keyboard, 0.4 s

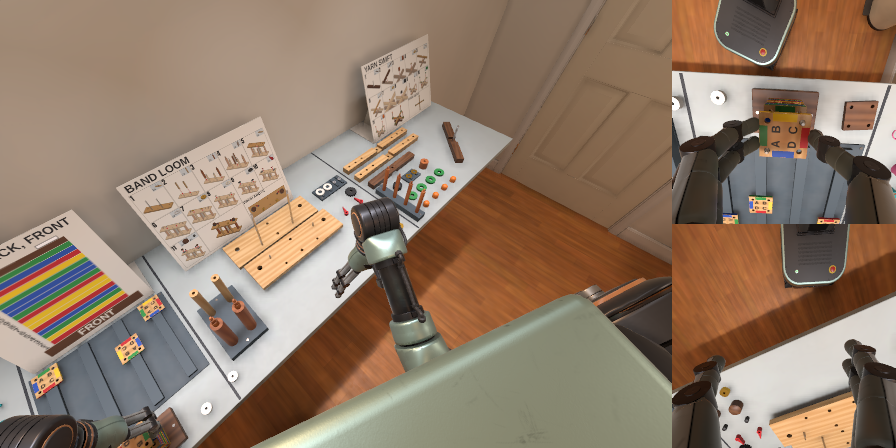R 70 652 324, 0 100 0, -92 0 -38, 126, tips 0 -75 146, 12 74 147, -12 74 147. L -387 697 1, -1 100 2, -71 1 -71, 51, tips 0 34 145, 12 -33 147, -12 -33 147. Base. Camera 787, 0 80 60, 100 0 0

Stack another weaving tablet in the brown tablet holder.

L> f11 s1 x15
